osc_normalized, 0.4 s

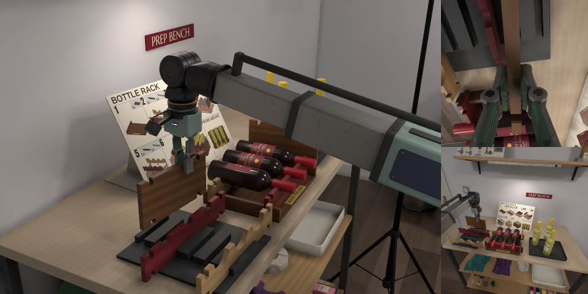R 798 -46 175, 0 0 -100, 99 -14 0, 11. Camera 244 817 642, 43 -82 -38, -88 -47 0

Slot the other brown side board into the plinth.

[-0.131, -0.174, 0.100, 0.000, -0.001, -0.425, 0.99]
